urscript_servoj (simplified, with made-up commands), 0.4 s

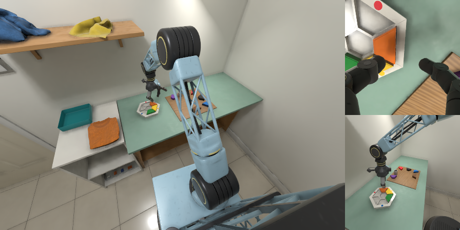R joints -7 38 2 88 -5 53 64, 798 92 88, 2 -5 -100, 61 -79 5, 54, tips 0 -40 176, 30 121 160, 0 37 178, -30 121 160. Torso joints 352. Camera 14 180 741, 63 -20 -75, -30 -95 0
servoj([-0.1161, 0.6612, 0.0395, 1.5383, -0.0944, 0.9289, 1.1153])
rq_move(165)
set_thumb([0.000, -0.040, 0.176])
set_index([0.030, 0.121, 0.160])
set_middle([0.000, 0.037, 0.178])
set_ring([-0.030, 0.121, 0.160])
set_torso([0.352])

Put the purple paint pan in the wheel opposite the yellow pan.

servoj([0.0638, 0.6853, 0.0595, 1.4908, -0.0886, 0.9441, 0.9323])
set_thumb([0.000, -0.039, 0.176])
set_index([0.030, 0.124, 0.157])
set_middle([0.000, 0.038, 0.178])
set_ring([-0.030, 0.124, 0.157])
